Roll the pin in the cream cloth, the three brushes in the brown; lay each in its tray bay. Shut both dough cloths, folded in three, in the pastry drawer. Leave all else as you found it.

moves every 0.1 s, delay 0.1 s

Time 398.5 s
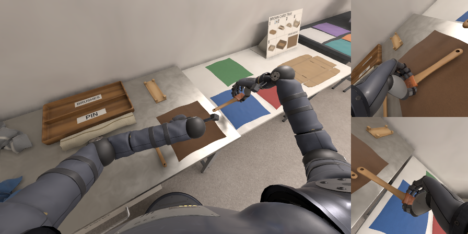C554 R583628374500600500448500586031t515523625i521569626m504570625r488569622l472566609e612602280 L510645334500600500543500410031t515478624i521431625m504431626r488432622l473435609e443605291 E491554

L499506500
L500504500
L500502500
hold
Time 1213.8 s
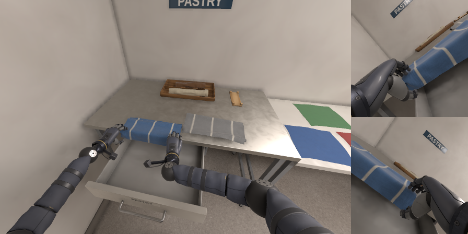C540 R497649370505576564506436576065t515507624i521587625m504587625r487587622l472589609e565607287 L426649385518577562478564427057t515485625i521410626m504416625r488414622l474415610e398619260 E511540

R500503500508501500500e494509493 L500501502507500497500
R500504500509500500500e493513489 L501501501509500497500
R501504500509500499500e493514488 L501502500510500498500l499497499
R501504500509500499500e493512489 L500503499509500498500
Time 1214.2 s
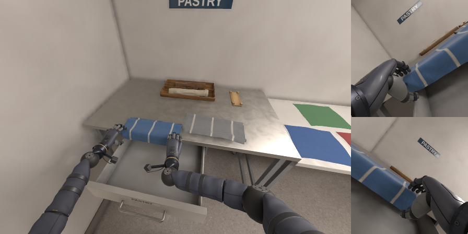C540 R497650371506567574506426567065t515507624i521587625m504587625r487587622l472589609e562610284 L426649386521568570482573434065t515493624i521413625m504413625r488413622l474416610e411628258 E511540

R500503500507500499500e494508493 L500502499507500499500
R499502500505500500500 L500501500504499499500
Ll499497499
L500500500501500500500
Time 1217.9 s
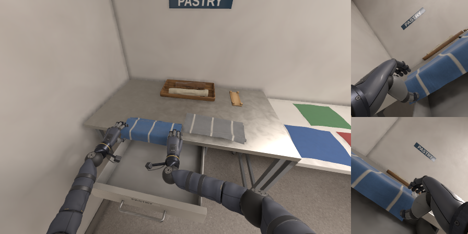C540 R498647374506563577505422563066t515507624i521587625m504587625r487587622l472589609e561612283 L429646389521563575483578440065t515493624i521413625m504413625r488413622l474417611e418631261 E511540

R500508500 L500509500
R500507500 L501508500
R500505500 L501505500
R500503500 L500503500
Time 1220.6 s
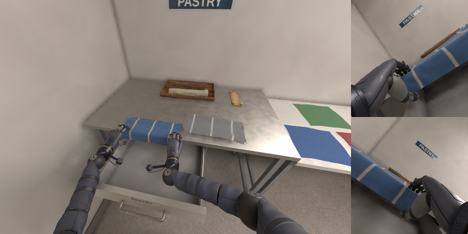C540 R498652375506563577505423563066t515507624i521587625m504588625r487588622l472589609e558613283 L429652390521564574483577439065t515493624i521413625m504412625r488412622l474417611e422632263 E511540

R502505506 L501505507
R502505507 L501505507m500504501
R503506508i501497500 L501505506
R502505507 L501505506m500504500
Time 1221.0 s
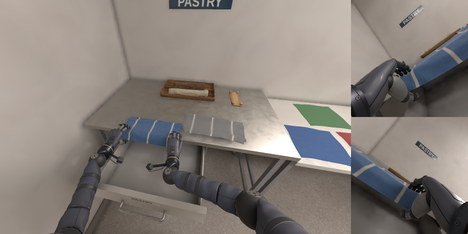C540 R498652377506563577505422563065t515507624i521586626m504586625r487587622l472589609e558613283 L429652392521563574483577439065t515493624i521413626m504413625r488412622l474417611e423632265 E511540

R502505507 L502505506i500503500
R502505507 L502505507
R502505507 L501506507
R503505507m500496500 L501506506
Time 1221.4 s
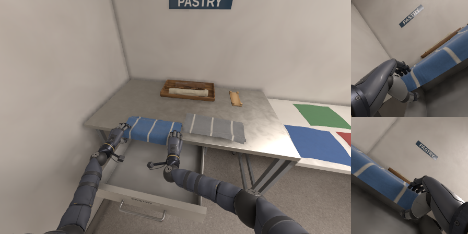C540 R499652379506563577505422563065t515507624i522586626m504586625r487587622l472589609e557612284 L430652393521563574483577439064t515493624i521414626m504413625r488412622l474417611e424631267 E511540

R503505507 L501505505
R502505506i499498499 L501505505
Li500502499
R502505503 L500505503
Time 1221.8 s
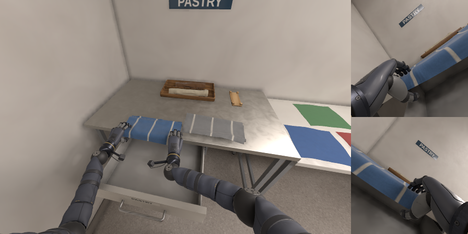C540 R499652381506563577505423563065t515507624i521586625m504586625r487587622l472589609e556611284 L430652395521563574483577439065t515493624i521414626m504413625r488412622l474417611e424631268 E511540

R502505503i500498500
Rm500496501 L500505502
hold
Ri500499501 Li500501501
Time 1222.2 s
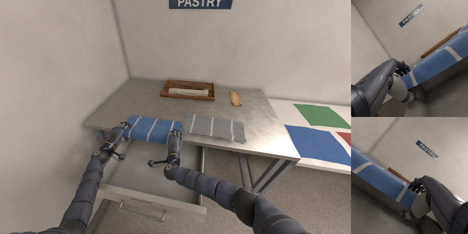C540 R499652381506563577505423563065t515507624i521586625m504587625r487587622l472589609e556611284 L430652395521563574483577439065t515493624i521414625m504413625r488412622l474417611e424631269 E511540

hold
hold
Rm500495500
R502504502 L500504502
R502502503m500495499 L500503502
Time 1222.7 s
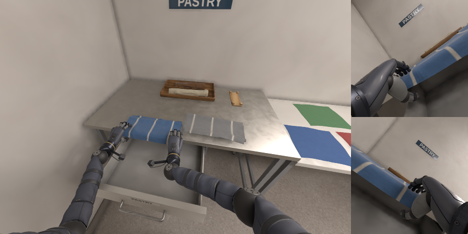C540 R499652381506563577505423563066t515507624i521587626m504588626r487587622l472589609e556611284 L430652395521563574483577439065t515493624i521413626m504413625r488412622l474417611e424631269 E511540

R502500504 L501501503
R502498503 L501498503
R501496502 L500496502
R501494502i500501500 L500494501500500500500i500499500
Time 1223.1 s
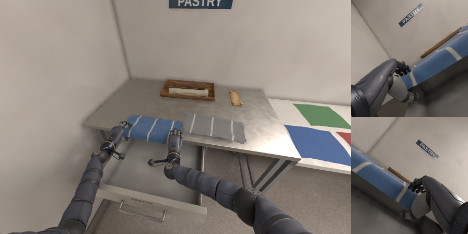C540 R499651381506564577505423564064t515507624i521585626m504585625r487587622l472589609e557611284 L431651396521564574483577439063t515493624i521414626m504415625r488412622l474417611e423631268 E511540

R501493501501501500500m500499500 L500493500m501500500
R501492500502501500500m500503501 L499493500502500499500m500497500
R499492500503500500500 L497493500503500499500
R500493500503500500500m500503500 L497493500503500499500
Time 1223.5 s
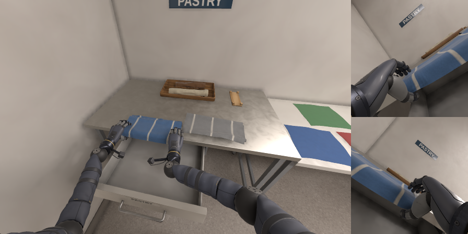C540 R500648381507563577506422563063t515507624i521586626m504583625r487587622l472589609e557611284 L430648396521563575483578439063t515493624i521414626m504416625r488412622l474417611e422630268 E511540

R500494500503500500500 L498493500503500499500m500499500
R500493499503500500500 L498493500
R500493499502500500500 L497494499502500500500
R500494499502500500500 L497494499502499500500
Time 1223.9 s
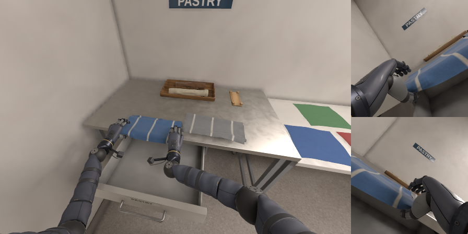C540 R500645381507560580506420559065t515507624i521586626m504586625r487587622l472589609e558610284 L429645396522560577484580442065t515493624i521414626m504414625r488412622l474416611e424631268 E511540

R500494499502500500500 L498494499502499499500
R501496499502500500500 L498495500502500499500
R501497499 L499497500
L499499500
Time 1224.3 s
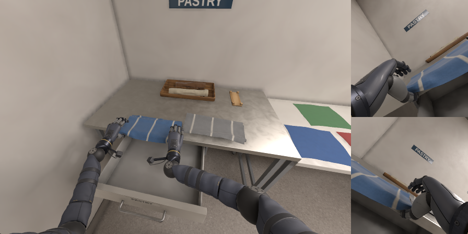C540 R500643381507557582506418557065t515507624i521586626m504586625r487587622l472589609e559610285 L428643396522557579485582445065t515493624i521414626m504414625r488412622l474416611e425631268 E511540

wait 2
R500500500
hold
Rt500505500i500496500m500495500r500495500l500494500 Lt500495500i500504500m500505500r500505500l499498499
R500500499 L500500498l499498499
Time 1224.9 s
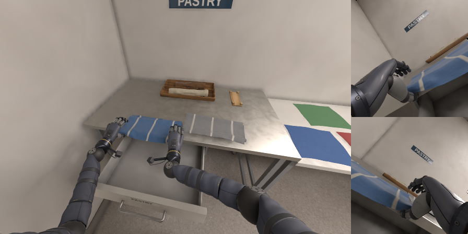C540 R500642381507557582506418557065t515507624i521586626m504586625r487587622l472589609e559610284 L428643396522557579485582445064t515493624i521414626m504414625r488413622l474416611e424631268 E511540

R500501497i500496500m500495500r500495500l500494500 L500501497t500495500i500504500m500505500r500505500l499497498
R500501497t500504500i500496500m500495500r500495500l500494500 L500501497t500495500i500504500m500505500r500505500l499497498
R499501497t500504500i500496500m500495500r500495500l500494500 L500500498i500505500m500505500r500505500l499496498
R499501497t500504500i500495500m500495500r500495500l500494500 L500501498t500496500i500505500m500505500r500505500
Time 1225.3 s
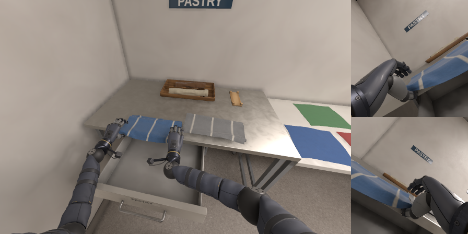C540 R499643380507557582506418557053t515512624i521581626m504579625r487580622l472579609e559611284 L428643395522557579485582445052t515487624i521419626m504421625r488420622l474418611e424631267 E511540

R499502497t500504500i500495500m500495500r500495500l500494500 L499501497t500496500i500505500m500505500r500505500l499492498
R500502497t500504500i500494500m500495500r500495500l500494500 L499501497t500496500i500506500m500505500r500505500
R500501497t500504500i500494500m500495500r500495500l500495500 L500500497t500496500i500506500m500505500r500505500
R500501497t500505500i500494500m500495500r500495500l500495500 L500501497t500496500i500506500m500505500r500505500
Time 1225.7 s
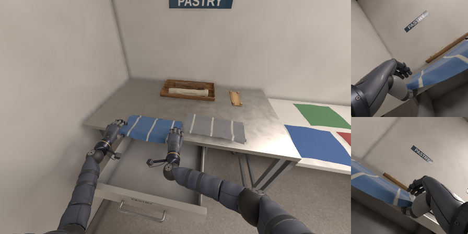C540 R499643379507557582506418557042t515517624i521574626m504573625r487574622l472572609e559611284 L427643393522557579485582445041t515482624i521426626m504427625r488426622l473411609e425632266 E511540

R499501497t500505500i500494500m500495500r500495500l500495500 L500501498t500496500i500506500m500505500r500505500
Rt500505500i500494500m500495500r500495500l500495500 L500501498t500496500i500506500m500505500r500505500
R499500498t500505500i500494500m500495500r500495500l500495500 L500501497t500496500i500506500m500505500r500505500
R500501497t500505500i500494500m500495500r500495500l500495500 L499501497t500496500i500506500m500505500r500505500
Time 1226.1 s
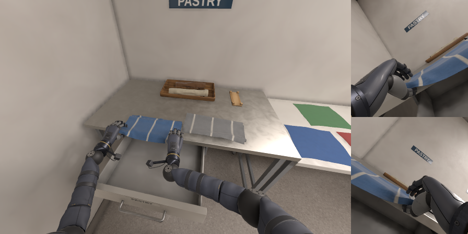C540 R499644378507557582506418557029t515523625i521567626m504567625r487568622l472566609e560612283 L427644392522557579485582445029t515478625i521434626m504433625r488432622l473410609e425632265 E511540

R500501497t500505500i500493500m500495500r500495500l501495500 L499500497t500496500i500507500m500505500r500505500
R499501497t500505500i500493500m500495500r500495500l501495500 L500500498t500496500i500507500m500505500r500505500
R499501497t500506500i500493500m500495500r500495500l500495500 L500501498t500495500i500507500m500505500r500505500
R499500497t500506500i500493500m500495500r500495500l500495500 L499501497t500495500i500507500m500505500r500505500
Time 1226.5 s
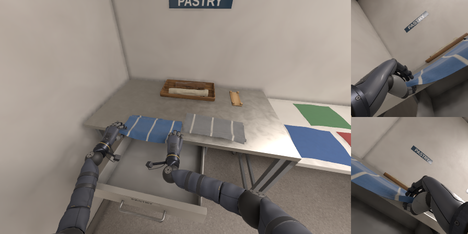C540 R499644376507557582506418557016t515528625i521558626m504561625r487561622l473559609e560612283 L427644391522557579485582445017t515473625i521442626m504439625r488438622l473410609e425632264 E511540

R500501497t500506500i500493499m500495500r500495500l500495500 L499501497t500495500i500507500m500505500r500505500
R500501497t500506500i500493499m500495500r500495500l500495500 L500501497t499496500i500507499m500505500r500505500
R500501498t500506500i500494499m500495500r500495500l500495500 L500501497t499495500i500507498m500506500r500505500
R500501498t500506500m500495500r500495500l500495500 Lt500495500m500506500r500505500
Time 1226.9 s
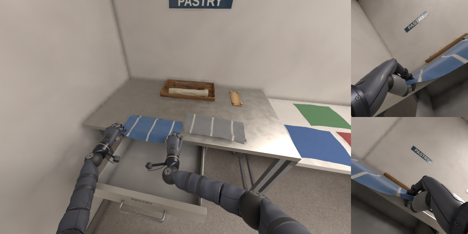C540 R498644375507557582506418557004t515534625i521552626m504554626r487555622l472553609e560613282 L427645390523557579485582445005t515468625i521450626m504446626r488444622l472410609e425632263 E511540

Rt500508499i500497499m500494500r500495500 L499500499t500494500m500506500r500505500
Rt500504499m500494499r500494500 Lt500493499m500506499r500505500
Rt500515496i499491497m500496498 L500500500i499503499m500503498r500505500
Rt502526490i498485494m501493495 Lt501482493i499510496m500507496
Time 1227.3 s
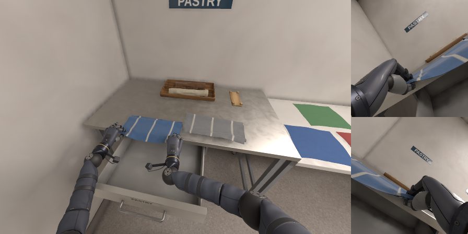C540 R498644375507557582506418557003t515534626i522552626m504552627r487549622l472549609e560613282 L426645390523557579485582445002t515466626i521450626m504449627r488450622l472410609e425633262 E511540

Rt504536484i497480491m501490494 Lt503471488i498516493m501509495l500501500
Lt504467485i498518492m501511495
Ll500501500
Rt503534484i496480491 Ll500502501
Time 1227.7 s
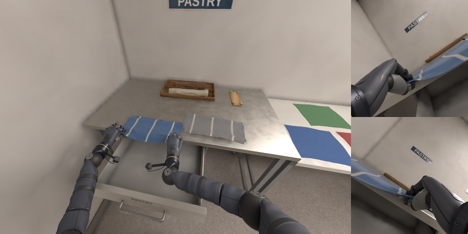C540 R498644375507557582506418557000t516537625i523552626m504552626r487547622l472549609e560613282 L426644390522557579485582445000t515465625i520451625m504450626r488452622l472411609e425633262 E511540

Li499518492m501510494
hold
Ll500499500
Lm503509495
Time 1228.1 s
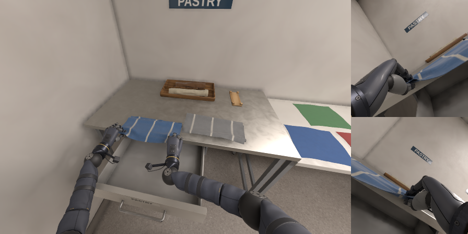C540 R498644375507557582506418557000t516537625i523552626m504552626r487547622l472549609e560613282 L426644390522557579485582445000t514465625i520450625m502451626r488453622l472413610e425633262 E511540

hold
hold
R501499502e501496503 L500498502t504467485
R501497503 L500496503
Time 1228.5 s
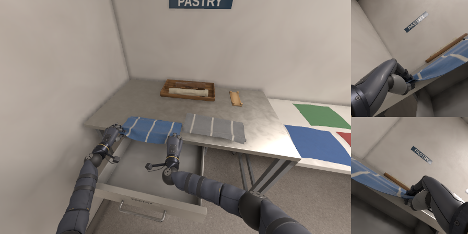C540 R498644375507557582506418557000t516537625i523552626m504552626r487547622l472549609e560613282 L426644390522557579485582445000t515465625i520451625m503451626r488453622l472412610e425633262 E511540

R502493504500500499500 L501493504500500501500
R502490504 L501491504
R502489504499500500500 L501489504499500501500e485495502
R501490504498500500500 L501489504498500501500
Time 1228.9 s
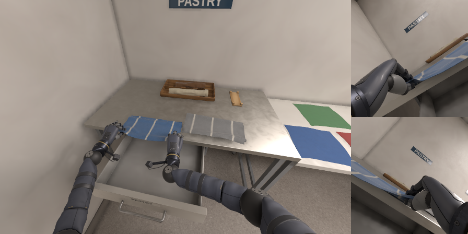C540 R499641376507557582505418557000t516537625i523552626m504552626r487547622l472549609e561611283 L427641391522557579484582445000t515465625i520451625m503451626r488453622l472412610e423632263 E511540

R501490504498500500500 L501489504
R501489504498500500500 L501489504498500500500
R501489504498500500500 L501489504
R501489504498500500500 L500490504498500501500
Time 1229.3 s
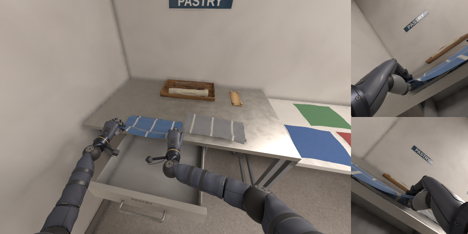C540 R499637378507560580505420560000t516537625i523552626m504552626r487547622l472549609e563610285 L427636393521560577484580442000t515465625i520451625m503451626r488453622l472412610e415629264 E511540

R501491503 L501491503
R501494502499500500500 L501493502
R500497501
hold
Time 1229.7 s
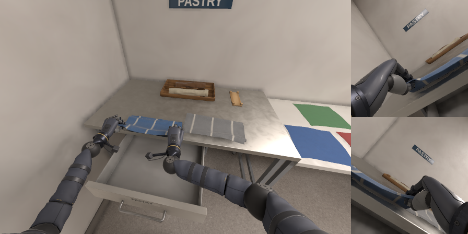C540 R500634379507562578505421561000t516537625i523552626m504552626r487547622l472549609e564608286 L427633394521561576483579441000t515465625i520451625m503451626r488453622l472412610e409625265 E511540

R500500500
hold
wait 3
L500499500e505503500
L500499500499500500500e511506501
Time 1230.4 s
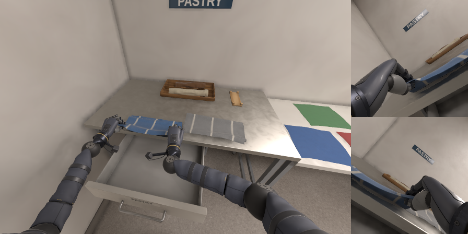C540 R500634379507562578505421561000t516537625i523552626m504552626r487547622l472549609e564608286 L427633394521561576483579441000t515465625i520451625m503451626r488453622l472412610e409625265 E511540

R501496500499500501500 L500496500498500500500
R501491500498500501500 L500492500497500501500
R501485500496500500500e507492506 L499486500496500501500
R501481500494500500500e508490507 L499481500495501501500e483488504
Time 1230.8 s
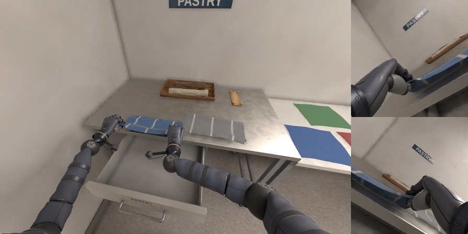C540 R499632379507563578505422563000t516537625i523552626m504552626r487547622l472549609e565608286 L427632394521563574483577439000t515465625i520451625m503451626r488453622l472412610e408624265 E511540

R501479500493499501500e507490506 L500478500494500501500e496495506
R501479500493499501500e506490506 L500479500493500502500e505500507
R502479500494500501500e504491506 L500480500493500502500
R501480500494500501500e503491506 L499479500494500502500
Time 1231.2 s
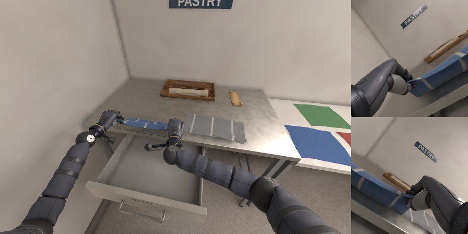C540 R500624379505570571505429570000t516537625i523552626m504552626r487547622l472549609e568604289 L427624394519570568481571432000t515465625i520451625m503451626r488453622l472412610e405622268 E511540

R500479498493500501500e502490507 L498478498493500502500
R499477496492500500500e501489507 L498477496493500502500
R499478493492500500500e501489507 L498478493493499502500
R499478490492500501500 L498478490492499502500
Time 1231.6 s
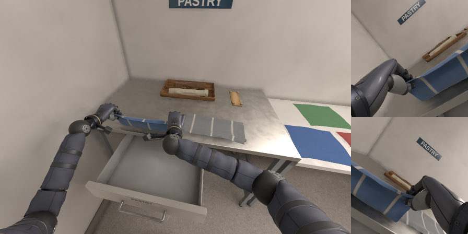C540 R500614378505577563506437577000t516537625i523552626m504552626r487547622l472549609e569599292 L426614393517578561479563425000t515465625i520451625m503451626r488453622l472412610e405620272 E511540

R499483489492501501500 L498482489492500502500
R499489490493501500500 L499488490493501502500
R503496490494500500500 L502496489495501502500
R508501488496500500500 L508502488496500501500
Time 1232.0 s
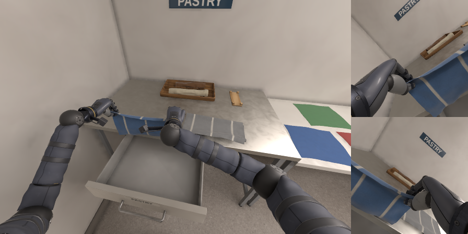C540 R499607373504584554507446584000t516537625i523552626m504552626r487547622l472549609e569596294 L426607388515584552477554419000t515465625i520451625m503451626r488453622l472412610e401616275 E511540

R515505487496500501500 L515505487496500501500
R520507487496500501500 L520507487496500501500
R520508489497500500500 L520508489497500501500
R517509492497500500500e517502494 L517510492497500501500
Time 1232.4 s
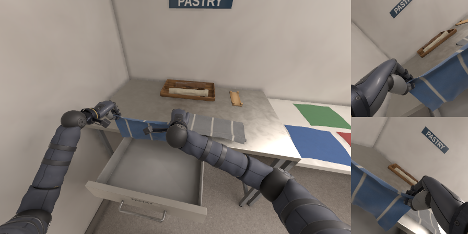C540 R504609368503588548508452587000t516537625i523552626m504552626r487547622l472549609e574598292 L431609383513588546477548416000t515465625i520451625m503451626r488453622l472412610e402618273 E511540

R514511495497500500500 L514511495497500501500
R512512497 L512512497
R511513497499500500500 L510513498499501500500
R510515498499500500500 L510515498499501500500
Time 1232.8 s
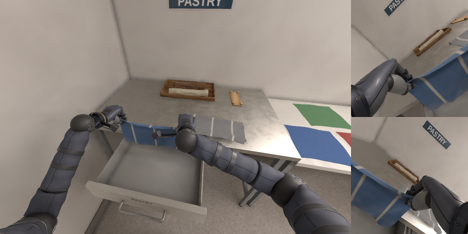C540 R511614365503589545507455589000t516537625i523552626m504552626r487547622l472549609e581600289 L438614380512589543476545414000t515465625i520451625m503451626r488453622l472412610e405621272 E511540

R510518498499500500500 L509517498499500501500
R509519499499500500500 L508518499
R508520499498500500500 L507520499499500500500
R506521500e505504495 L506522499
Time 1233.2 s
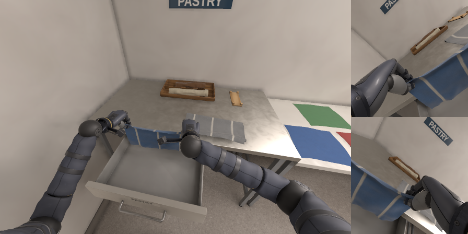C540 R515622364503590544508456590000t516537625i523552626m504552626r487547622l472549609e584603285 L442621379512590542476544413000t515465625i520450625m503451626r488453622l472412610e408623270 E511540

R504519500 L504519500499500500500
R503515500 L502515500
R502509499 L501509500
R501503500
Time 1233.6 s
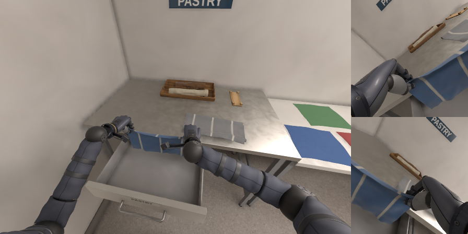C540 R517630364503590543507457590000t516537625i523552626m504552626r487547622l472549609e586605283 L444630379512591541476542413000t515465625i520451625m503451626r488453622l472412610e410625267 E511540

hold
hold
hold
hold
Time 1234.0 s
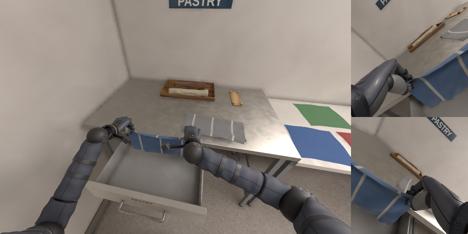C540 R517631364503590543508457590000t516537625i523552626m504552626r487547622l472549609e586605283 L444631379512591541476542413000t515465625i520451625m503451626r488453622l472412610e411625267 E511540

hold
hold
hold
hold
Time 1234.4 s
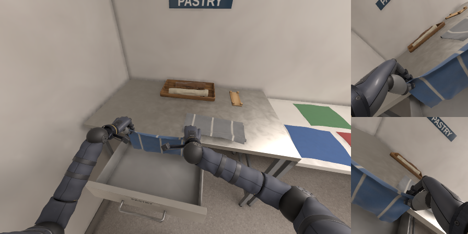C540 R517631364503590543508457590000t516537625i523552626m504552626r487547622l472549609e586605283 L444630379512591541476542413000t515465625i520451625m503451626r488453622l472412610e411625267 E511540

hold
hold
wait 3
R500503498 L500504498
R500507496 L499508497
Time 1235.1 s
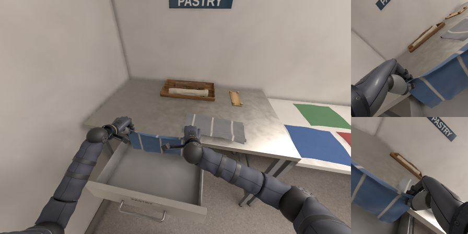C540 R517631364503590543508457590000t516537625i523552626m504552626r487547622l472549609e586605283 L444630379512591541476542413000t515465625i520451625m503451626r488453622l472412610e411625267 E511540

R499511494499500499500 L499511495
R499513492 L498513493500500501500
R499513491 L498513491
R499512490 L498511490
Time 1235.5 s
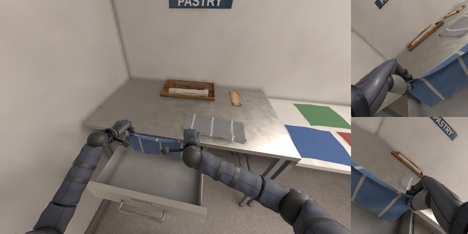C540 R517635362503591542507458590000t516537625i523552626m504552626r487547622l472549609e585607281 L443635377511591541475542413000t515465625i520450625m503451626r488453622l472412610e410626264 E511540

R498510488 L498510488
R498508487e501504495 L497509487
R497508486e501504495 L496507486
R497507485e501505495 L497506485
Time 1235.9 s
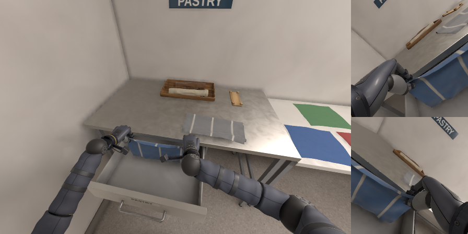C540 R516640357504591542507458590000t516537625i523552626m504552626r487547622l472549609e586610278 L442640372511591541475542413000t515465625i520450625m503451626r488453622l472412610e410627257 E511540

R497507485e501506494 L497508485
R498508486e500506494 L497508486
R498509487499500500500e500505494 L497509487499500500500
R498510488 L497510488
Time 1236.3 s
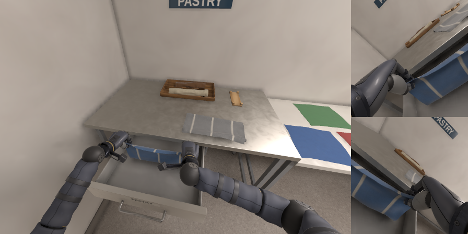C540 R514643350503591542507458590000t516537625i523552626m504552626r487547622l472549609e586613275 L441643366511591541475542413000t515465625i520450625m503451626r488453622l472412610e408627250 E511540

R498511489498501500500 L498511489499500501500
R498512489 L498512490498500501500
R498512490499500500500 L498512490
R498513490498499500500 L497513490499500500500
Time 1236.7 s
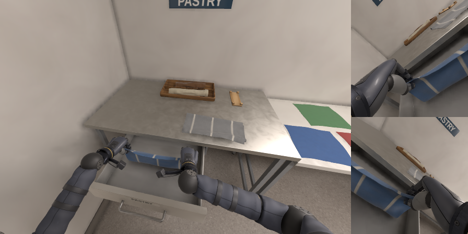C540 R513648345504592540508460591000t516537625i523552626m504552626r487547622l472549609e585615273 L440648361510592539475540412000t515465625i520450625m503451626r488453622l472412610e408627245 E511540

R499513490 L498513491499500500500
R499513490499500500500 L498513491498500501500
R499513491498500500500 L498513490498500501500
R498513491498500500500e499503497 L498513490
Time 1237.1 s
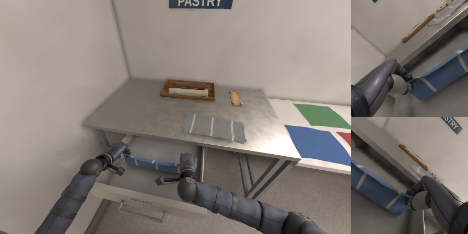C540 R512654341503592538507462592000t516537625i523552626m504552626r487547622l472549609e585618270 L439654356510592537475538411000t515465625i520450625m503451626r488453622l472412610e408627241 E511540

R498513490498500500500e499503497 L498513491498500500500
R498513490498500500500e499504495 L498513491497500501500
R499513491498500500500e499504495 L498513491
R499513491498500500500e499504495 L498513491498500501500
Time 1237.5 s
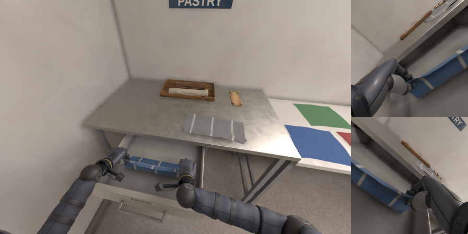C540 R512660337503593535508464593000t516537625i523552626m504552626r487547622l472549609e585619268 L438660352509594534475535410000t515465625i520450625m503451626r488453622l472412610e408627237 E511540

R499513491497500500500e498504495 L498513491497500501500
R498513491e498504495 L498513491
R498513491498500500500e498503495 L497513491498500500500
R499513491497500501500 L497513491497500501500
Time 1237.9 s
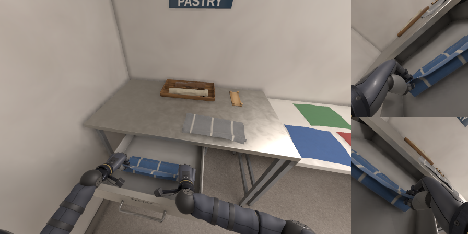C540 R511665332503595532508468594000t516537625i523552626m504552626r487547622l472549609e584621266 L438666348508595531474532409000t515465625i520450625m503451626r488453622l472412610e408626234 E511540

R498514492496500501500 L498513492497500501500
R499514493496500500500 L499513493497500501500e503502497
R499510494497500500500 L499510494497500501500e503502498
R499507495498500500500 L499507496497500501500e501501499
